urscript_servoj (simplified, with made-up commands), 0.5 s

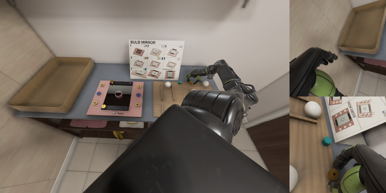R joints -35 58 48 52 100 -67 -75, 204 -721 31, 0 0 -100, 99 13 0, 35, tips 15 22 124, 23 72 126, 6 72 125, -10 40 66, -21 39 60. L joints 114 62 -73 111 86 -97 48, 441 272 451, 0 0 -100, -100 0 0, 96, tips 15 12 123, 21 -106 124, 4 -106 125, -13 -107 122, -28 -104 102. Torso joints 461. Base. Head -44 55. Camera 72 -52 619, 41 -40 -82, -69 -72 0
right: servoj([-0.6031, 1.0080, 0.8378, 0.9115, 1.7468, -1.1778, -1.3082])
right: rq_move(162)
right: set_thumb([0.015, 0.022, 0.124])
right: set_index([0.023, 0.072, 0.126])
right: set_middle([0.006, 0.072, 0.125])
right: set_ring([-0.010, 0.040, 0.066])
right: set_little([-0.021, 0.039, 0.060])
left: servoj([1.9933, 1.0819, -1.2820, 1.9351, 1.5068, -1.6931, 0.8355])
left: rq_move(0)
left: set_thumb([0.015, 0.012, 0.123])
left: set_index([0.021, -0.106, 0.124])
left: set_middle([0.004, -0.106, 0.125])
left: set_ring([-0.013, -0.107, 0.122])
left: set_little([-0.028, -0.104, 0.102])
set_torso([0.461])
set_base([0.000, 0.000, 0.0000])
set_head([-0.7679, 0.9613])

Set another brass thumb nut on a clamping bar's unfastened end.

right: servoj([-0.5804, 1.0040, 0.8174, 0.8930, 1.7446, -1.1716, -1.3245])
right: rq_move(178)
right: set_thumb([0.015, 0.026, 0.124])
right: set_index([0.023, 0.066, 0.126])
right: set_middle([0.006, 0.067, 0.125])
left: servoj([1.9930, 1.0830, -1.2820, 1.9349, 1.5070, -1.6926, 0.8345])
set_base([0.000, 0.000, -0.0002])
set_head([-0.7653, 0.9605])
